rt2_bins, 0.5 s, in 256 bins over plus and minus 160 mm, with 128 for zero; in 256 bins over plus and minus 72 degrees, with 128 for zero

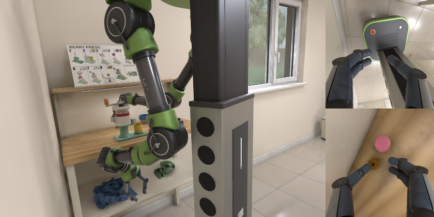R 766 -111 915, 31 -13 -94, -89 -38 -24, 38, tips 0 -28 145, 12 27 147, -12 27 147. L 225 152 719, -19 -16 -97, -20 -96 20, 34, tips 0 26 145, 12 -25 146, -12 -25 146. Base. Camera -421 602 1255, 70 -69 -18, -71 -70 -7

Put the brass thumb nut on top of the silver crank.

0 139 135 123 128 141 128 178 128 128 128 128 128 128 128 128 128 128 128 128 128 128 128 187 128 128 128 128 128 128 128 128 128 128 128 128
